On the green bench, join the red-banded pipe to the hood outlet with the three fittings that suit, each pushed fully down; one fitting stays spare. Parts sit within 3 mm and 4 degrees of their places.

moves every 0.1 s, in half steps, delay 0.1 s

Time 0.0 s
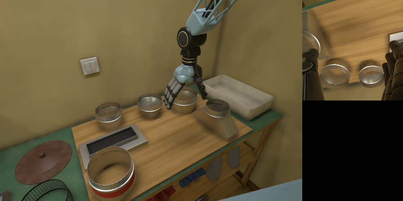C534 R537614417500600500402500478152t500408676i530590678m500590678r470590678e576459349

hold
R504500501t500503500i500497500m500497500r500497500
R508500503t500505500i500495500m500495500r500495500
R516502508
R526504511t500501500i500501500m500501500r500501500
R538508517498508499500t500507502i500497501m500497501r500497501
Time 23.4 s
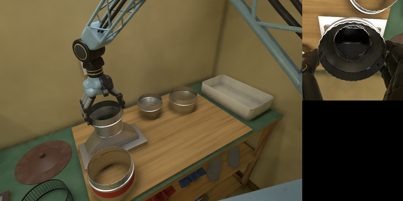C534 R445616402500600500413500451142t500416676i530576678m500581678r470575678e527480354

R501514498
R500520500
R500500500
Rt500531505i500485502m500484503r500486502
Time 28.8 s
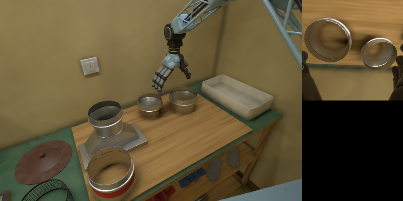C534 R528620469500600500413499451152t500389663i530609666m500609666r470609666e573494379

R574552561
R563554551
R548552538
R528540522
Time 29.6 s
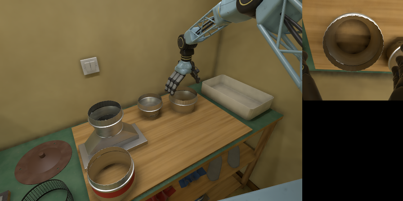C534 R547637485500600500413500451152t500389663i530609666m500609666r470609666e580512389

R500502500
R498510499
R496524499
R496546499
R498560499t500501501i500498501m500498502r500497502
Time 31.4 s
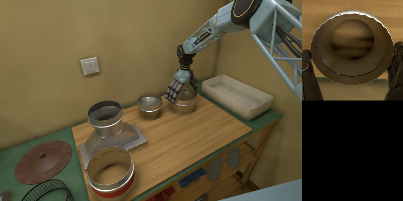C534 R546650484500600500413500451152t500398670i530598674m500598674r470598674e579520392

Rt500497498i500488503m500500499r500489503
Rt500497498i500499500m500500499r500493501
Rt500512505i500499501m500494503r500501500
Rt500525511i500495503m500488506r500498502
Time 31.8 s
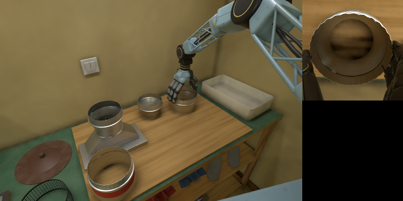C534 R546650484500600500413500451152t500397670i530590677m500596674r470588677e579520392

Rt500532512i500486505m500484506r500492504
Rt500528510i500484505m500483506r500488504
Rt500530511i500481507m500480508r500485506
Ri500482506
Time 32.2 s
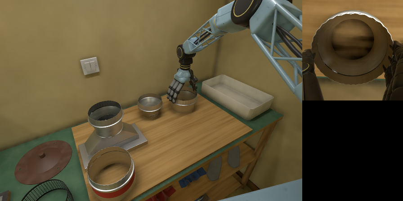C534 R546650484500600500413500451152t500402672i530591678m500595675r470590678e579520392

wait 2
R500492500i500484506r500487505
R500478500
R496450499
R494424494
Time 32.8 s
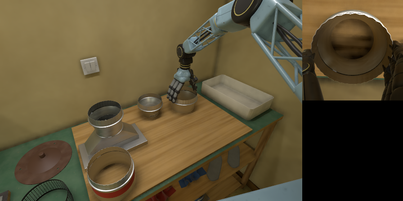C534 R546648484500600500413500451152t500401672i530591678m500595676r470590678e579518391

R484402486
R474394478
R460394469
R450400460
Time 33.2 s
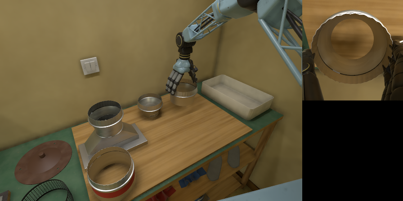C534 R543631482500600501413500451152t500401672i530591678m500595676r470590678e579506386

R442408453
R437414449
R431424443
R428430439
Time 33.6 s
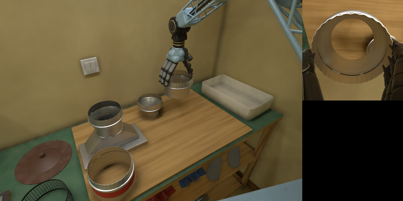C534 R532612473500600501413500451152t500401672i530591678m500595676r470590678e575491378

R424436438
R422440437
R421446435498500499500
R418450432t500532511i500483505m500482506r500488504
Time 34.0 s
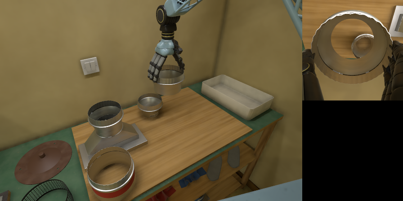C534 R517599460500600501413500451152t500401672i530591678m500595676r470590678e568480369

R416456429
R416458431
R416462431
R414466430
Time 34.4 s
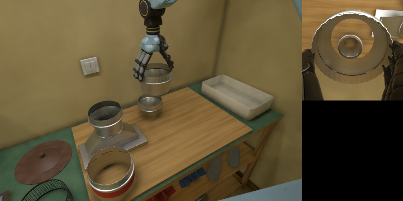C534 R499590446500600500413500451152t500401672i530590678m500595676r470590678e561472361

R413470428
R413474428
R413476428
R413480426
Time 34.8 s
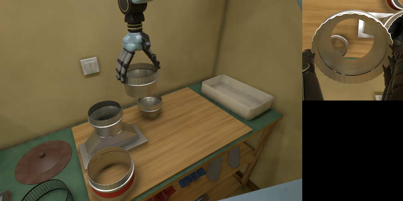C534 R482583432500600500413500451152t500401672i530590678m500595676r470590678e553467354

R411484425
R411490427
R411496427
R414504429
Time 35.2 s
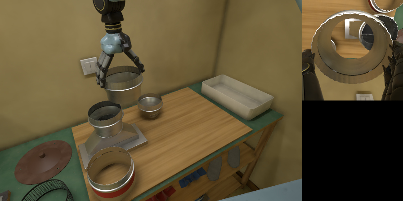C534 R463581417500600500413500451152t500401672i530590678m500595676r470590678e545465349

R425514436
R439522450
R462526470
R482524485
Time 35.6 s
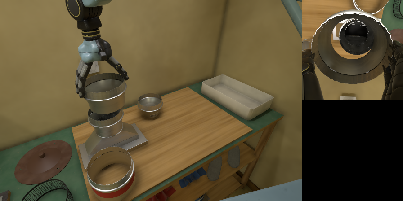C534 R447583404500600500413500451152t500401672i530590678m500595676r470590678e536467346

R496514494
hold
hold
hold
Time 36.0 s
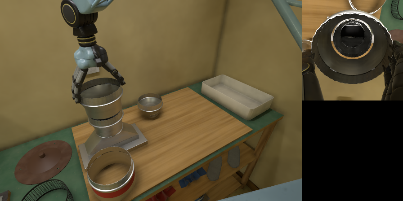C534 R445587402500600500413500451152t500401672i530590678m500595676r470590678e534468346

R502498501
R500502500
R498506499
R498510499
R500512500
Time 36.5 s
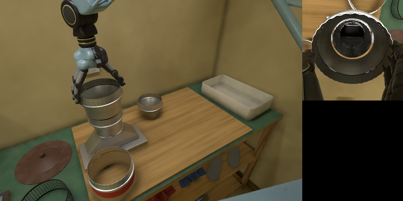C534 R445587402500600500413500451152t500401672i530590678m500595676r470590678e533469347

R503510499
R503510499
R500510500t500533511r500489503
R500512500
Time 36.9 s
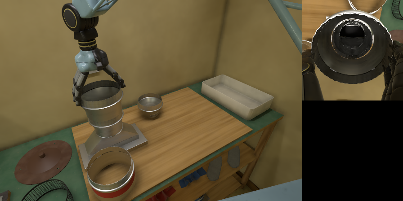C534 R445590402500600500413500451152t500401672i530590678m500595676r470590678e533469347

R500510500
R503510499
R503510499
R502510501
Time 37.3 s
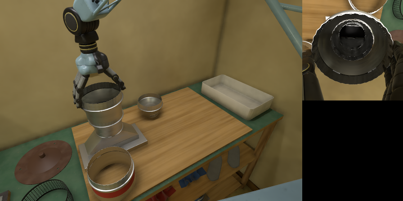C534 R445593402500600500413500451152t500402673i530591678m500596675r470590677e532470348

R500510500
R500510500
R501510498
R501510498
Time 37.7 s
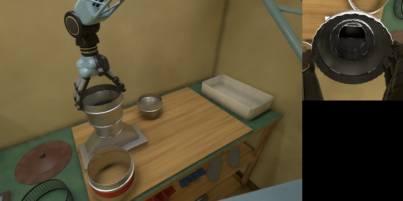C534 R445595402500600500413500451152t500402673i530591678m500596675r470590677e532471349

R500510500
R500510500
R500510500
R500514500
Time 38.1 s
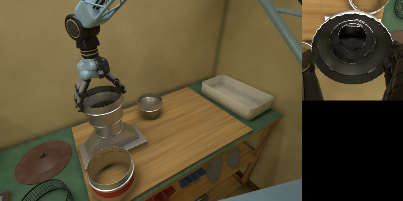C534 R445597402500600500413500451152t500402673i530591678m500596675r470590677e531472349

R502518501
R500498500i500481506
Rt500530511i500483506m500480508r500485506
hold
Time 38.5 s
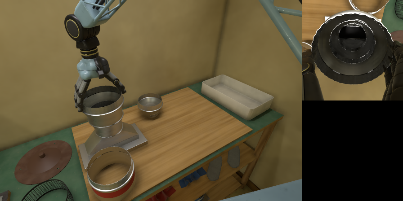C534 R445597402500600500413500451152t500402673i530591677m500596675r470590677e531472349

hold
R502500501
R502500501500500500500t500531511m500482507r500486505
hold
R504498501
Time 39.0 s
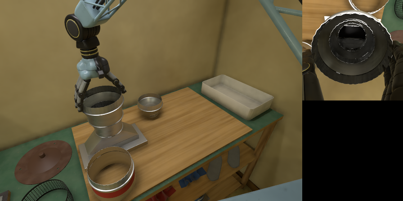C534 R445597402500600500413500451152t500401672i530590678m500595676r470590678e531472349

hold
R503504503
R502506501
R502504501
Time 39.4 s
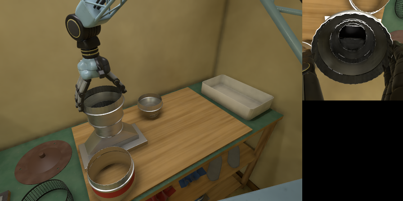C534 R445597402500600500413500451152t500401672i530591678m500596676r470590678e531472349

R502500501
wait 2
R500502500t500520508i500490504m500488505r500491503
Rt500505502i500498501m500497501r500498501
Rt500499500i500501500m500501500r500501500
Rt500499500
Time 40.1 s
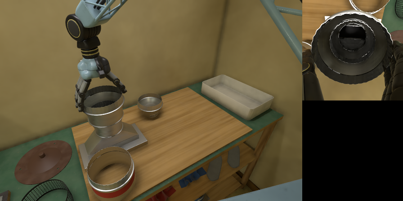C534 R445597402500600500413500451152t500400672i530592678m500597675r470591678e532472349

Rm500501500r500500499
Rt500501500i500500499r500500499
Rt500498498i500503498m500502498r500503498
Rt500495496i500509494m500505495r500510494
Rt500493494i500512492m500508493r500511493
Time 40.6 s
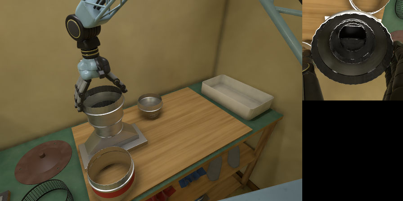C534 R445597402500600500413500451152t500397670i530595676m500599674r470594676e531472349

Rt500496497i500508495m500505496
Rt500499500m500502499
Rt500501501m500499501
R502496501t500498498i500503497m500503498r500504497
R502486501t500496496i500505496m500504496r500506496
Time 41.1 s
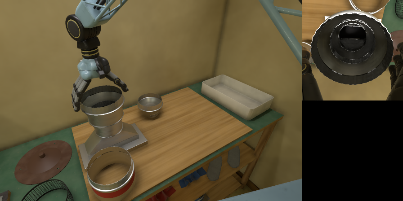C534 R445597402500600500413500451152t500393667i530604670m500605669r470604670e531472349

R501474496
R503456486t500497498
R507446467r500501499
R514452433
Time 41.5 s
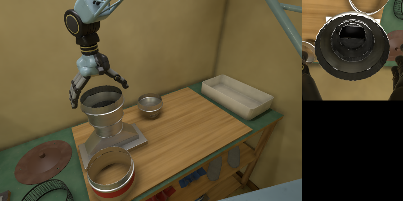C534 R445592401500600500413500451152t500389664i530609666m500608666r470609666e533470347

R520468405
R520488391
R520508391
R521530395
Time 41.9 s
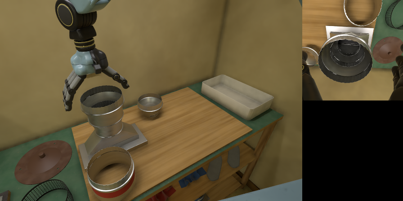C534 R449585384500600501413500451152t500389663i530609666m500609666r470609666e538459336

R520548403
R518568415
R515582431
R512596445
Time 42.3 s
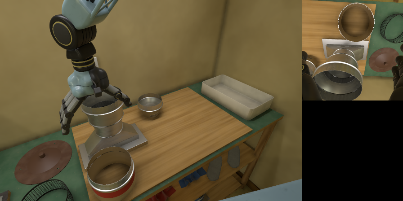C534 R453595364500600501413500451152t500389663i530609666m500609666r470609666e537455329

R508602458
R507606468
R505604479
R504594489
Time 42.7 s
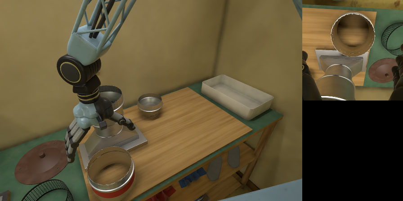C534 R454615355500600500413500451152t500389663i530609666m500609666r470609666e529461332

R503578492
R503552497
R501530498
hold
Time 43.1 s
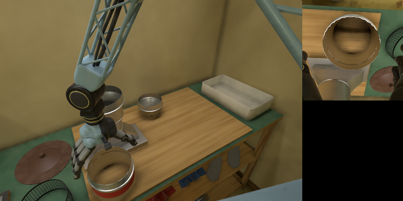C534 R455632353500600500413500451152t500389663i530609666m500609666r470609666e520469337

R500502500
hold
R502500501
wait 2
R499508502
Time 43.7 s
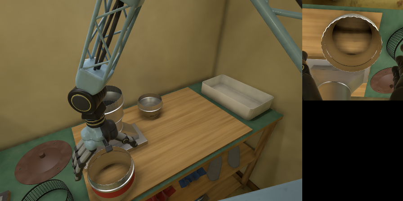C534 R455633353500600500413500451152t500389663i530609666m500609666r470609666e519470337

R501518504
R501538504
R501556504t500501501i500498501m500501500r500499501
R499558502t500504503i500496503m500497503r500496503
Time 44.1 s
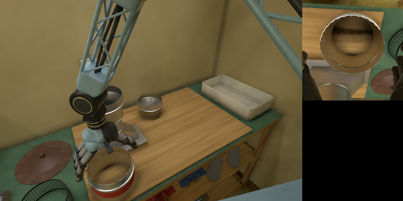C534 R455637354500600500413500451152t500389663i530609666m500609666r470609666e517472338

R500544500t500504502i500497501m500499500r500498501
R501522498t500501500i500500501m500499500
Ri500501500m500501500
R502500501t500506504i500497502m500496503r500496502
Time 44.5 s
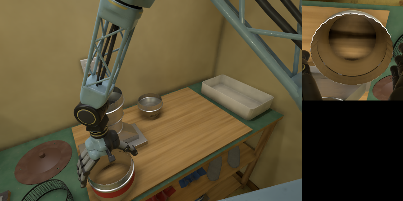C534 R455647354500600500413500451152t500392665i530606668m500607666r470607667e512478341

Rt500515508i500491504m500491505r500492504
Rt500523511i500487506m500487506r500488506
Rt500494496i500502499m500502499r500505498
Ri500503500m500503500r500505499
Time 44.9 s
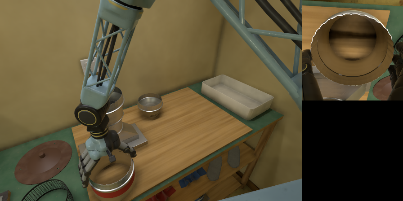C534 R455647354500600500413500451152t500403671i530599671m500600671r470600671e512478340

Rt500486493i500500502m500507497r500502501
Rt500492496i500493505r500493505
Ri500490506r500490506
Ri500489505m500501499r500489507
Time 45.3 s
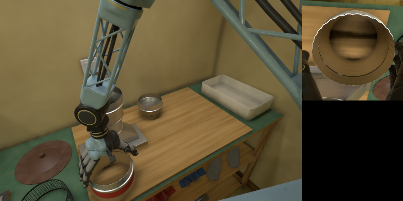C534 R455647354500600500413500451152t500391665i530599673m500606669r470602671e512478340

Ri500499500r500489504
Rr500488503
Rt500506504i500501500m500498501r500499501
Rt500515508i500494503m500493504r500497502
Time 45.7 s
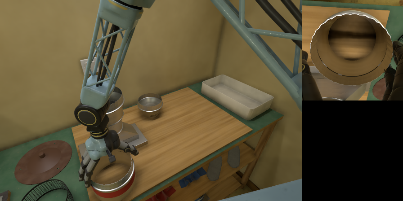C534 R455647354500600500413500451152t500389664i530594676m500607668r470588678e512478340

Rt500524512i500487505m500487506r500491504
Rt500526511i500485505m500486506r500486504
Rr500486505
Rt500525510i500484505m500490505r500481504
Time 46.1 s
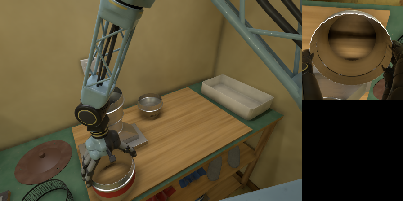C534 R455646354500600500413500451152t500400670i530589678m500595673r470588678e512478340

Ri500483505r500480505
hold
Ri500484505m500493504
hold
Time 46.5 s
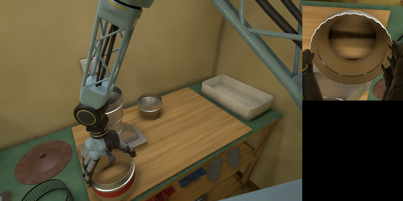C534 R455646354501600500413501451152t500400671i530588678m500593675r470587678e512478340

R500494500
R501484498
R501460496
R503436492
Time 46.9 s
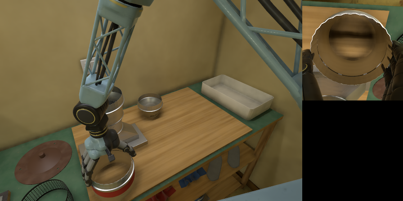C534 R455645354500600500413500451152t500400671i530588678m500594675r470587678e513477340

R503410491
R503396491
R503388491t500524510r500480505
R504386489
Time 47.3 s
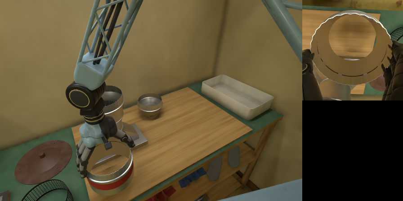C534 R455626352500600501413500451152t500400671i530588678m500594675r470587678e522467335

R502386488
R502386488
R501386490m500494502
R503386491
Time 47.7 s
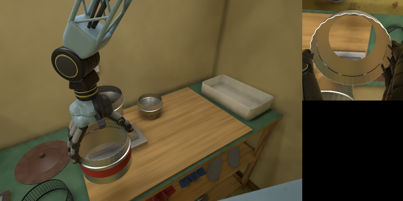C534 R456603349499600501413500451152t500399671i530588678m500593676r470587678e534455326

R501386496
R500386506
R497388520
R497392535t500524509i500484505r500480505
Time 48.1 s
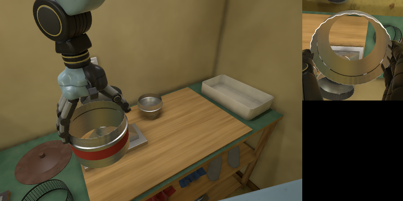C534 R456580349499600501413500451152t500399671i530588678m500593675r470587678e545446316

R493400551
R492410567
R489428583
R486448597
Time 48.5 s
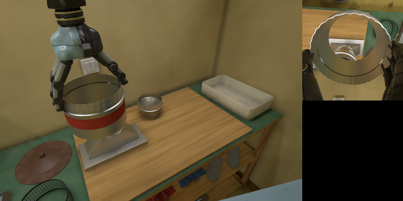C534 R455560360500600500413500451152t500399671i530588678m500593675r470587678e550444313

R481470605
R475488610
R471506609
R473520605t500523509m500495502r500479505
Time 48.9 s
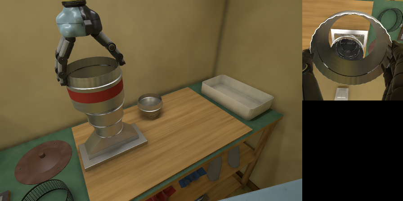C534 R451555381500600499413500451152t500399671i530588678m500593675r470587678e546449324

R475532591
R477536574
R483534549
R489526526
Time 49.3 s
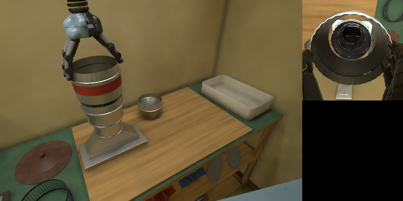C534 R446562399500600499413500451152t500399671i530588679m500593675r470587678e539460338

R497514509
R499504502
hold
hold
